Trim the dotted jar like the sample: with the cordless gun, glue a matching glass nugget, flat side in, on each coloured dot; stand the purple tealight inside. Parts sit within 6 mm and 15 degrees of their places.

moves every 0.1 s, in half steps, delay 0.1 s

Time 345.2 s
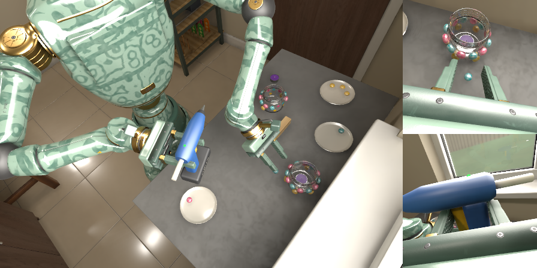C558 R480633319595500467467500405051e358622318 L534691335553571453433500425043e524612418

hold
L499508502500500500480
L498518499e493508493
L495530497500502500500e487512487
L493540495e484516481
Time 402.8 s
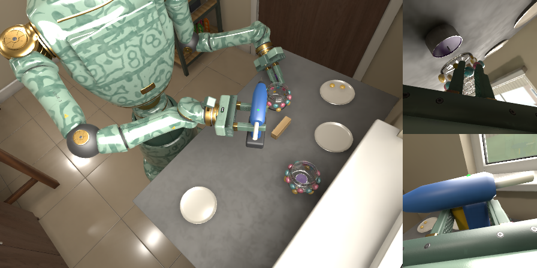C558 R523648350598500480480500402051e402634335 L548697420531550419569429482018e459678477

L496500492e499500494
L497500493500502500500e501500496
hold
L498498496
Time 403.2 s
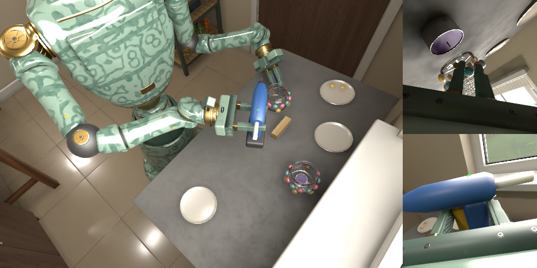C558 R523648350598500481481500402051e402634335 L547697418530550419568429482018e459679475

L498498496500500500510
L498498496500500500506
L499498497
L498498499
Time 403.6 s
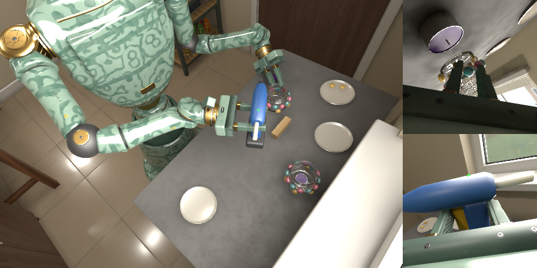C558 R523648350598500480480500402051e402634335 L547696417530550419569430482024e459679475

hold
L498500499
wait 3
L499498504
L502498508
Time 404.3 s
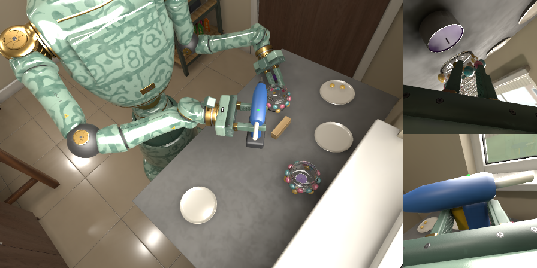C558 R523648350598500481481500402051e402634335 L547697417530550419569430482024e459679474

L503496517
L504490522501500498500
L506472526503502495500
L509452526508504491500
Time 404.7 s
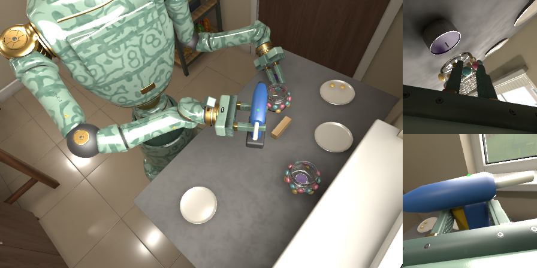C558 R523648350598500481481500402051e402634335 L548695420530551419568429481024e460678477

L520438521516510484500e541492535
L537436513527518475500e568488532
L564452503542526461500e594482518
L588472492554532450520e610476503
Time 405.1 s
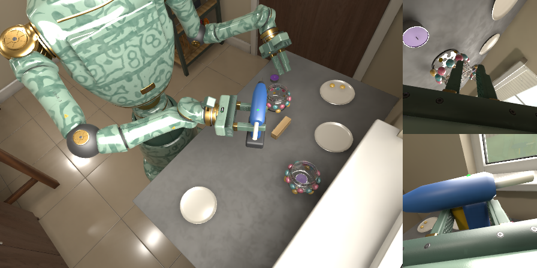C558 R523648350598500480480500402051e402634335 L554683424531558425554424464024e468676484

L608490487564534442500e614472486
L619498485572536438500e607468474
L622500484575538437500e600462471
L622502484575536437500e590458472
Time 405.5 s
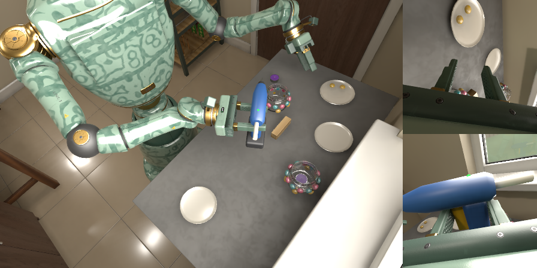C558 R523648350598500480480500402051e402634335 L577681421543574448508439421044e492670482

L614510486569530445500e572460472
L604518486562526453500e559464470
L578528488545518466500
L557536491530512477500
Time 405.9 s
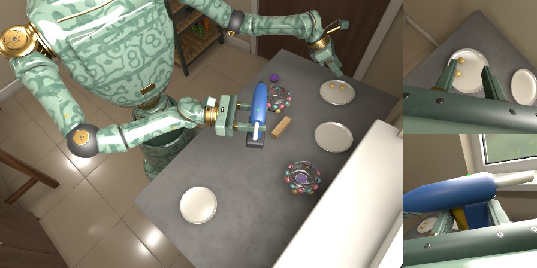C558 R523648350598500480480500402051e402634335 L601684418562573473474486404044e509662476

L533532494517506485500
L518524495508504491500
L505514496
hold
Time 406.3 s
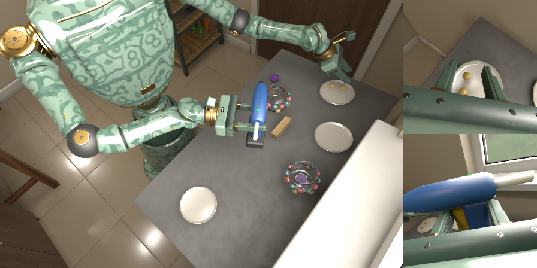C558 R523648350598500480480500402051e402634335 L608690417568570478469500405044e513659472

hold
hold
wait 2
L499506502500496500480
L500516500500492500500
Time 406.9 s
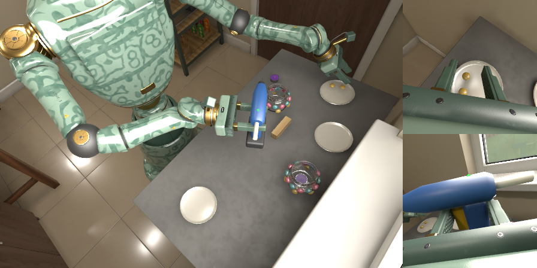C558 R523648350598500480480500402051e402634335 L608690416568570478470500405044e512659472

L499530497499490502500
L498540499499488502500
L497540501500488500500
L498532499
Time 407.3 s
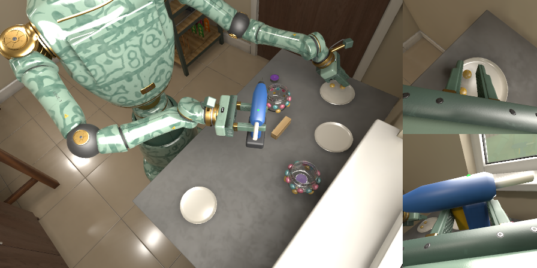C558 R523648350598500480480500402051e402634335 L608697416569571484477499403024e511660469

L498522499502496501500
L499512502
L499506502500500500500
hold
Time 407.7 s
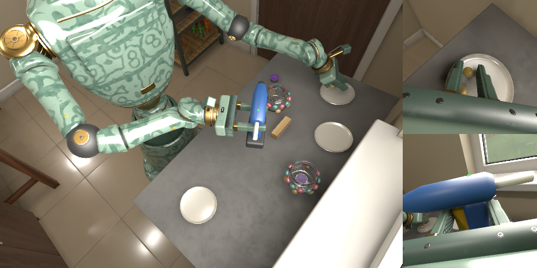C558 R523648350598500480480500402051e402634335 L608702416569571486480500402024e511661466

hold
hold
L499498502500500500491
hold
hold
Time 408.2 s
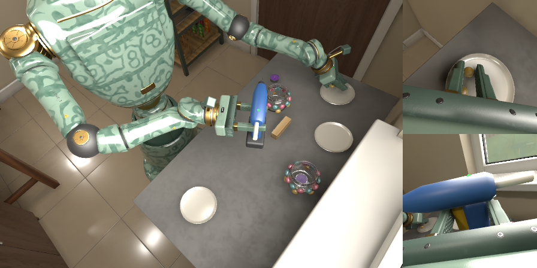C558 R523648350598500480480500402051e402634335 L608702416569571486480500402018e511661466

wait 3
L498490499
L498476499498500499500
L494452498492498502500e497502505
L487432494482496505500e494504505
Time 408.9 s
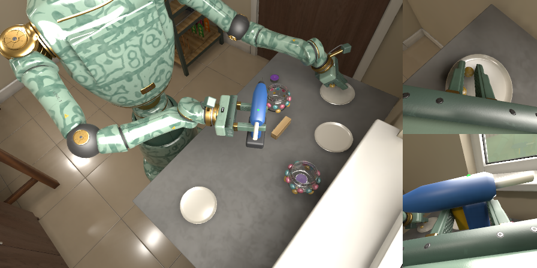C558 R523648350598500480480500402051e402634335 L608700416569571485480500402018e511661467

L475416487466494511500e489508509
L460408480451490515500
L443416473439488526500
L429428469432486538500
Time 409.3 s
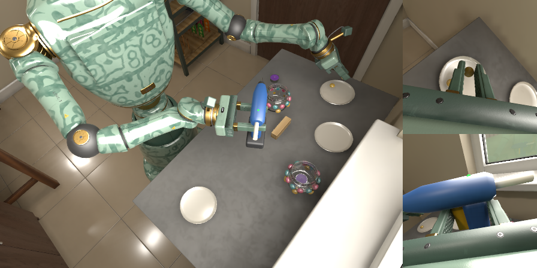C558 R523648350598500481481500402051e402634335 L602684413565570472485476404018e508663469

L417442465432486553500
L411450463434486564500e481514475
L408452464441486571500e493506475
L407452465451486578500
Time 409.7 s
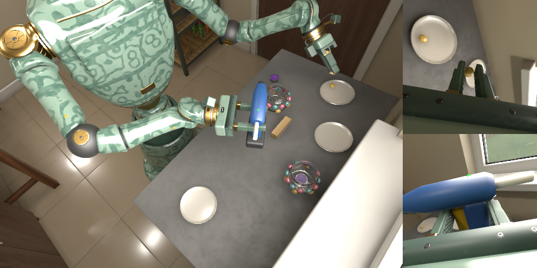C558 R523648350598500481481500402051e402634335 L586671407545569443511433427018e503667466

L406452467463488586500
L405450469472490590500
L403452472485490592500
L403452475497492593500
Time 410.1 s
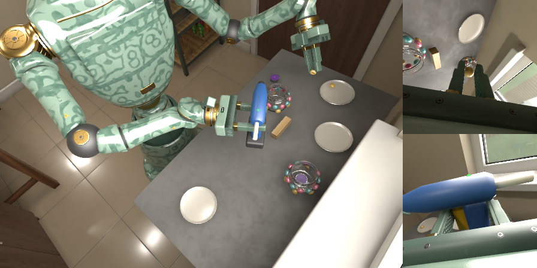C558 R523648350598500481481500402051e402634335 L566661400510567426559436450018e506664467

L404452478509492593500
L404452478520492591500
L405452479532492588500e560426526
L409454481539494580500e556424510
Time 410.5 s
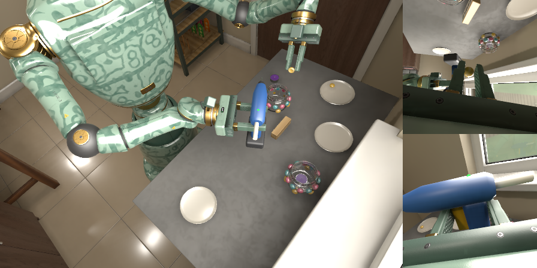C558 R523648350598500480480500402051e402634335 L546651395471565429588489454018e517653477

L421460480541496564500e546436493
L437468476535496548500
L453480470523498530500
L469490467513498516500
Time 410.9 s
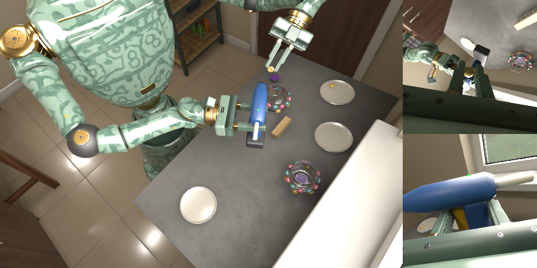C558 R523648350598500480480500402051e402634335 L529643390444562446583542462018e527640477

L482496473
L490496483
L496498492
hold
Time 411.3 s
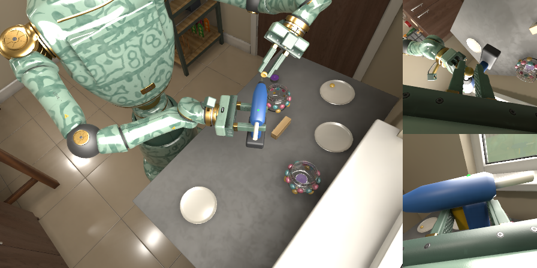C558 R523648350598500480480500402051e402634335 L525642385440561449580550466018e529639472

hold
hold
L494496501
R499498502500500500490 L493494503
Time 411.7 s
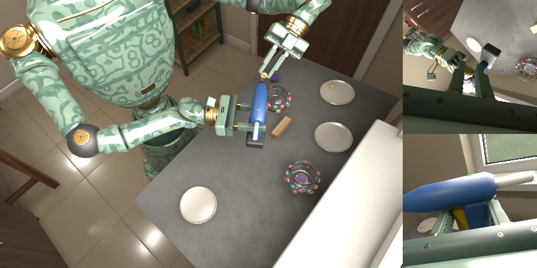C558 R523648350598500481481500402051e402634335 L525642384440561449580550466018e529639471

R499498502500500500490
R499498502500500500490
hold
hold
hold
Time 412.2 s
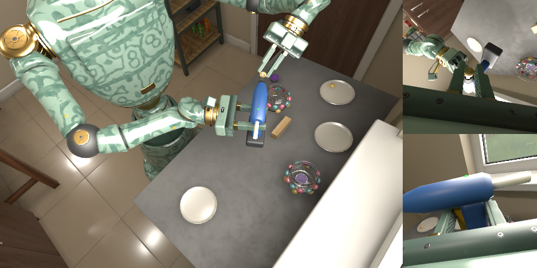C558 R523648350598500480480500402045e402634335 L524641384440561449580550466018e529639471

R499496502500500500510 L503498507
R499496502500500500504 L509502516498502499500
L521516529494504491500
L535534541489508485500e485516529
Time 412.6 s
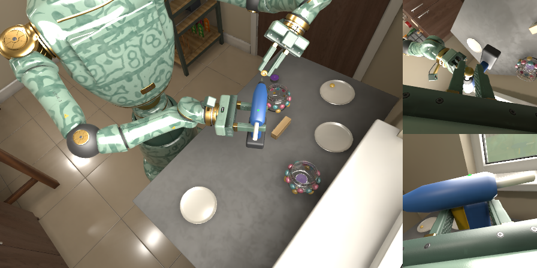C558 R523648350598500480480500402050e402634335 L526642386440561449580549465018e529638473

L551554549484514477500e479526527
L563574553482522470500
L571586556482528466500
L572588557484534467500
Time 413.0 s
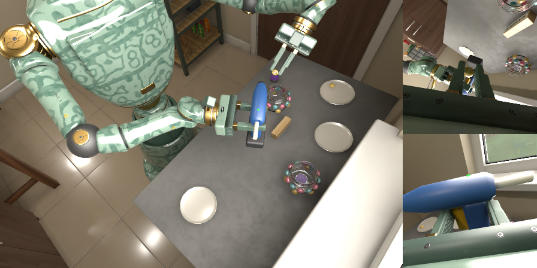C558 R523648350598500480480500402050e402634335 L537655397445565448581529449018e525643478

L571590559484538470500
L570590557488542475500e500508464
L563584553489542480500e513494453
L553572546490542486500e523474453
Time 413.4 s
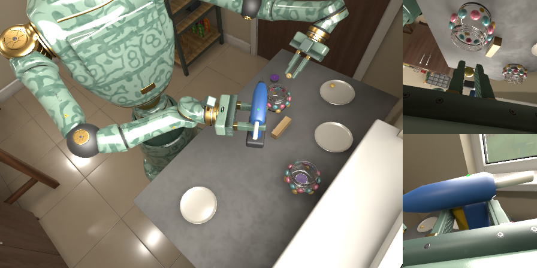C558 R523648350598500480480500402050e402634335 L553673409444570456567507426018e524646475

L540552537493532493500e525468459
L527530524496520495500
L514514512498510496500
hold
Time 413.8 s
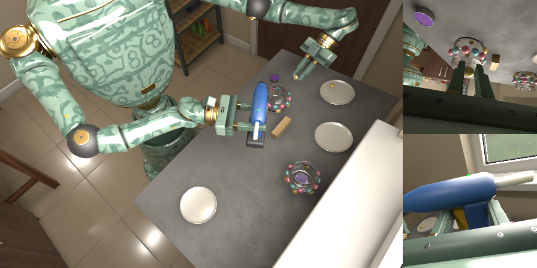C558 R523648350598500480480500402050e402634335 L561683415439570464551500414018e528640466

hold
hold
L496512499
L492528497
L489552495
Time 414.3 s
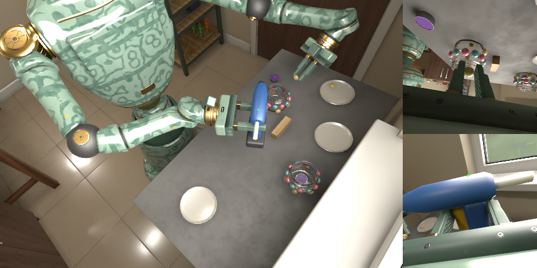C558 R523648350598500480480500402050e402634335 L561685416439571465550500414018e528641465

L487566494
L481568492
L478558490
L477536487
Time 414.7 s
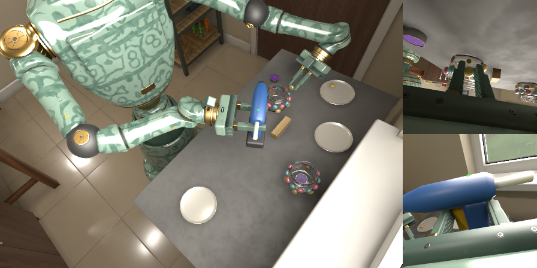C558 R523648350598500480480500402050e402634335 L558697414439570464550500414018e525645460

L479516488
L484504491
L488500497
L492498497
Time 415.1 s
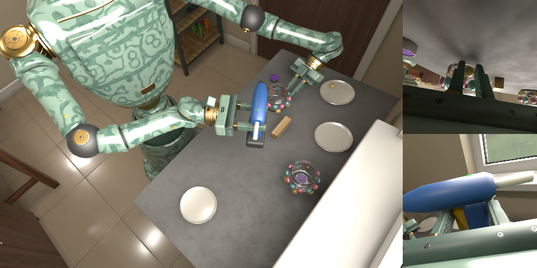C558 R523648350598500480480500402050e402634335 L554703412439571465550500414018e523649460

L494498498
L494498498
L494498498500500500510
L495498497500500500506
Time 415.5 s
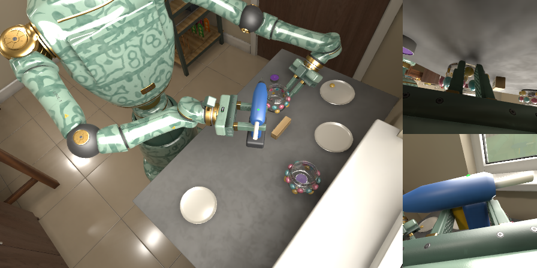C558 R523648350598500480480500402050e402634335 L553703411439571465550500414018e522650461

hold
L497498501
L497498501
L497498501
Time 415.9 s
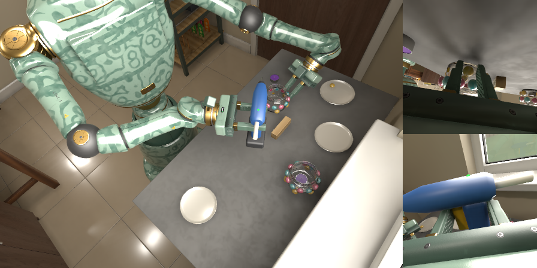C558 R523648350598500480480500402050e402634335 L552703411439571465550500414024e522650461

hold
hold
L503498502
L507498505
L515494510
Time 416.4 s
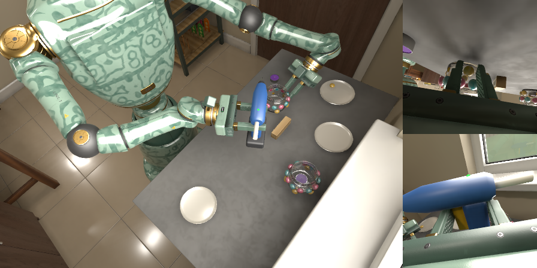C558 R523648350598500480480500402050e402634335 L552703411439571465550500414024e522650461

L520486514499502497500
L524462514499504494500
L524438514500506490500
L527420514501508481500
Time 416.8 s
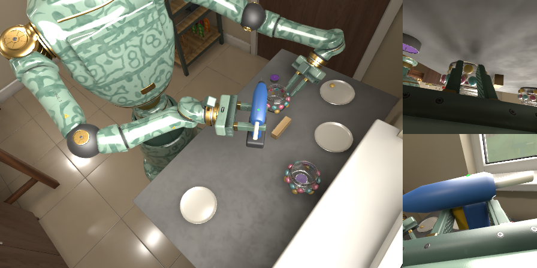C558 R523648350598500480480500402050e402634335 L556699413440572465549499413024e524647461

L525420513502512472500
L531440512503518461500
L538468509501524452520
L546488507500528444500e486520503
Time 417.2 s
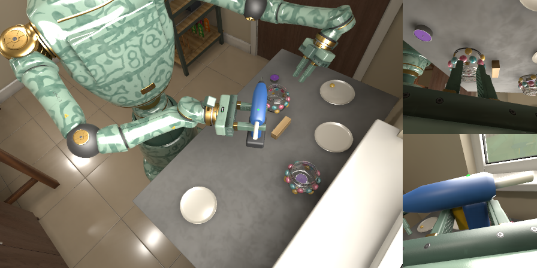C558 R523648350598500480480500402050e402634335 L562684416453583471540491409024e526643469

L548498508500530440500e477534499
L549502510502528436500
L550502508502528436500
L550502505502530436500
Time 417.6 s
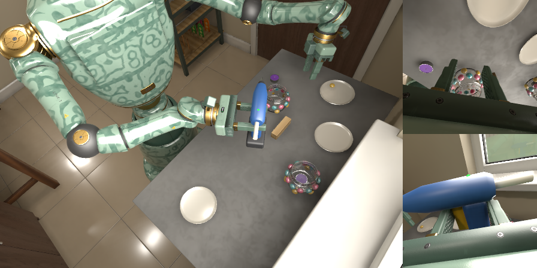C558 R523648350598500480480500402050e402634335 L573683417487597478513480403044e522648470

L551500503503530436500
L551498503501528438500
L552496506501528438500
L550502505503528439500
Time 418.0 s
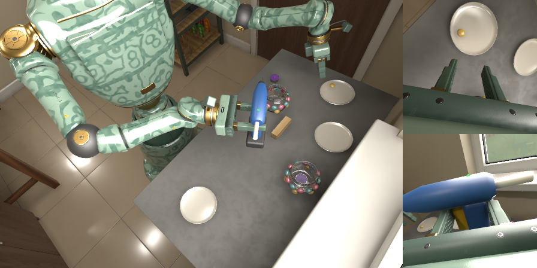C558 R523648350598500480480500402050e402634335 L584682418527594478483482403044e516655474

L549510502502526443500
L547526503502522455500
L541536504501516467500
R500498500 L531536504500510478500e487510505
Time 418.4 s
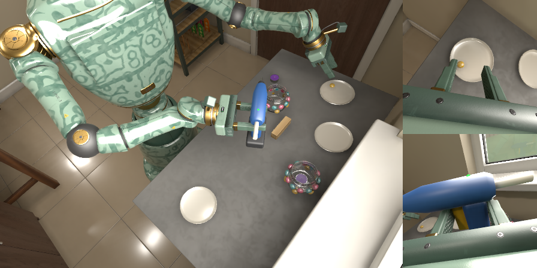C558 R523648350598500480480500402050e402634335 L594685418557577472460495408044e511658482

L519528504499504487500
L509516501
hold
hold
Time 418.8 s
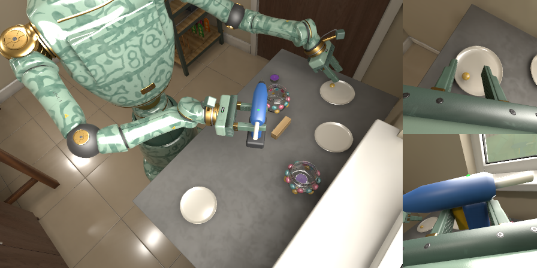C558 R523648350598500480480500402050e402634335 L599690419563571469456500410044e509660482

hold
L499506502500504500480
L497516501500510500500
L498530499500516500500
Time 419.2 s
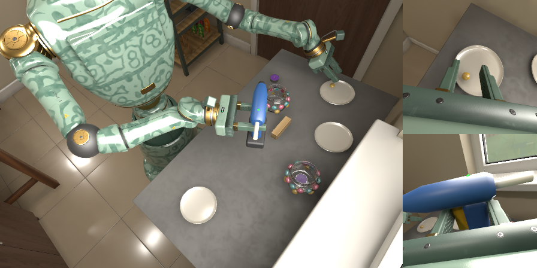C558 R523648350598500480480500402050e402634335 L599691419563571468454500411024e509660482

L498538499498518499500
L497538501498514499500
L497532501500508500500
L497524501500504500500
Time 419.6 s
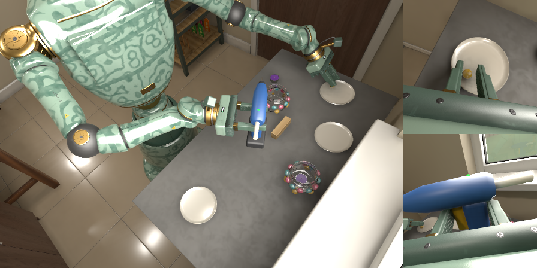C558 R523648350598500480480500402050e402634335 L599699418559570461445500416024e509658485

L497514501
hold
hold
L500498500500500500491
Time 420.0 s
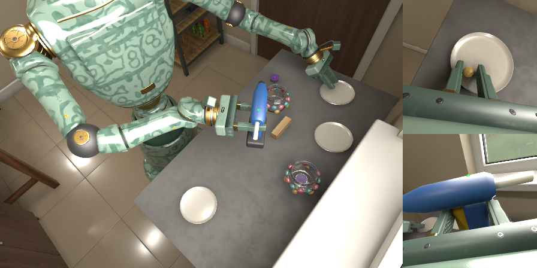C558 R523648350598500480480500402050e402634335 L599702418559570460444500417024e509659485

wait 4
L499498502500500500497
hold
hold
L497490501
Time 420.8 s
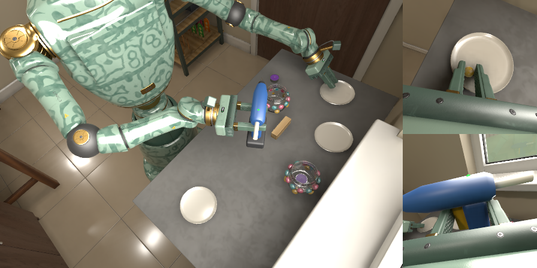C558 R523648350598500480480500402050e402634335 L599702418559571460444500417017e509658485

L497478501499500502500
L497454498493496503500
L491432496487492505500
L475412487475486512500
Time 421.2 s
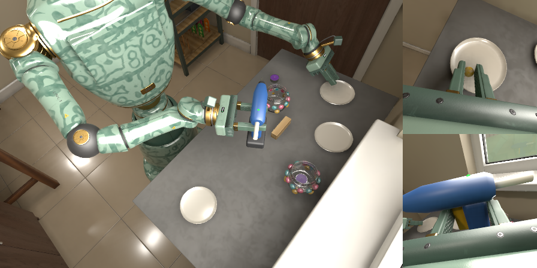C558 R523648350598500480480500402050e402634335 L598695418558570459446496416017e510657486

L459402479460480519500e489502516
L438406470446472533500e475516507
L420416462436470548500e470524501
L404424456433470563500e474522499
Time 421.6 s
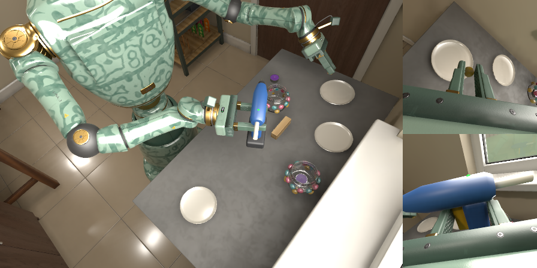C558 R523648350598500480480500402050e402634335 L588676413553566447464460416017e507658490

L395430455435472577500e483512500
L389432453445472591500
L388434455459476598500
L387436456475476604500
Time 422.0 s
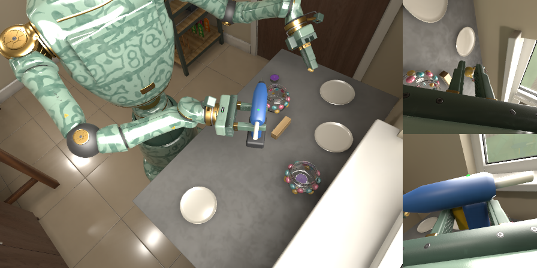C558 R523648350598500480480500402050e402634335 L566662404529563428517422439017e504660490

L386436458489476609500
L383436461506474608500
L387438464516474603500
L402448462522476585500
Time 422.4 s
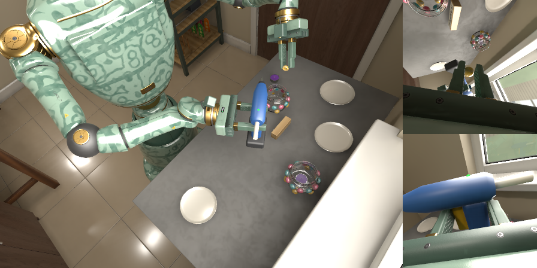C558 R523648350598500480480500402050e402634335 L542649395493569428577458452017e516646494

L421460463521482565500e551436472
L446474463515488542500e533470462
L466484465508494520500e519494462
L480492472
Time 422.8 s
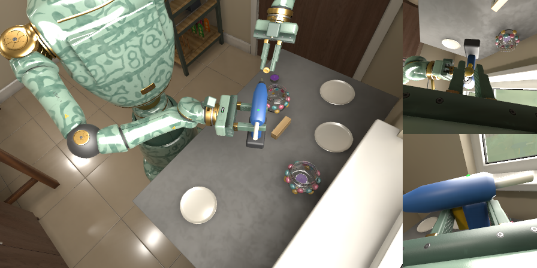C558 R523648350598500480480500402050e402634335 L527642388473571435592498460017e527632489

L488496482
hold
L498498499499500502500
hold
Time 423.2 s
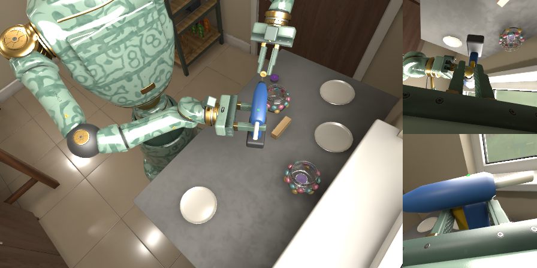C558 R523648350598500480480500402050e402634335 L525641384472571435592500460017e529633485

hold
R497498501500500500490
R497498501500500500490
R499498502500500500490
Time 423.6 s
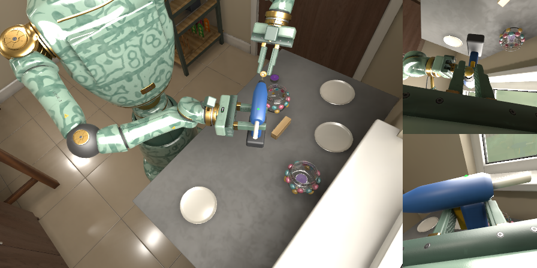C558 R523648350598500480480500402045e402634335 L525641384472570435592501460017e529633485

R500496500500500500490
R500496500500500500490
hold
hold
R499498502
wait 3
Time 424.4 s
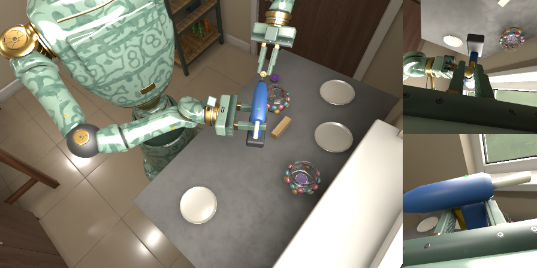C558 R523648350598501480480500402044e402634335 L525641384472570435592501460017e529633485

R497498501501500498510 L503500507
R497498501501500498505 L506502516
L512514532496498502500
L515530549492496504500
L520552562489492505500e444542568
